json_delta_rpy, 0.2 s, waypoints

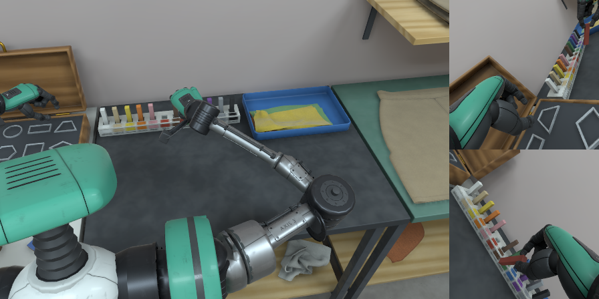R 625 -235 921, 50 -9 -86, 81 40 43, 2, tips 16 35 125, 15 61 125, 7 43 68, -10 41 60, -21 40 55. L 695 143 926, 31 -36 -88, -57 67 -47, 12, tips 15 -28 125, 16 -67 126, 6 -43 74, -10 -40 66, -22 -39 59. Base. Camera -183 -200 1593, 69 -13 -72, -18 -98 1

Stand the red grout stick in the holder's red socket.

{"right": {"position": {"x": 3.8, "y": 9.5, "z": 2.0}, "rotation": {"roll": -4.3, "pitch": -1.5, "yaw": 6.6}, "grip": 0.00, "thumb": {"thumb_x": 0.1, "thumb_y": 4.9, "thumb_z": -1.2}, "index": {"index_x": 1.2, "index_y": -4.9, "index_z": -1.4}, "middle": {"middle_x": -0.1, "middle_y": 0.0, "middle_z": 0.5}, "ring": {"ring_x": 0.7, "ring_y": -0.6, "ring_z": 0.3}, "little": {"little_x": 0.5, "little_y": -0.1, "little_z": -0.1}}, "left": {"position": {"x": 0.1, "y": -0.3, "z": 0.1}, "rotation": {"roll": 0.3, "pitch": -0.5, "yaw": -0.4}, "thumb": {"thumb_x": 0.1, "thumb_y": 0.2, "thumb_z": 0.0}, "index": {"index_x": -0.1, "index_y": -0.1, "index_z": -0.1}, "middle": {"middle_x": -0.3, "middle_y": -0.3, "middle_z": -0.5}, "ring": {"ring_x": -0.1, "ring_y": 0.0, "ring_z": -0.2}, "little": {"little_x": 0.3, "little_y": 0.3, "little_z": -0.3}}, "base": {"forward": 0.0, "left": 0.4, "turn_left": 0.0}}
